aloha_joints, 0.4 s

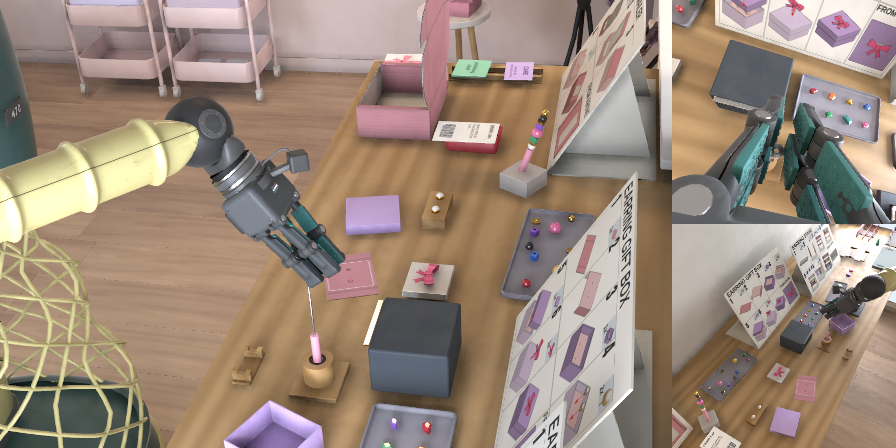R joints 103 64 76 118 61 68 65, 778 -323 206, 60 -5 -80, -7 -100 0, 12. Torso joints 604. Camera 1055 -1343 945, -20 82 -54, 98 19 -8
[1.805, 1.119, 1.331, 2.065, 1.061, 1.180, 1.139, 0.11, 0.604]

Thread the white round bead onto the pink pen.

[1.803, 1.132, 1.325, 2.084, 1.051, 1.180, 1.148, 0.08, 0.604]
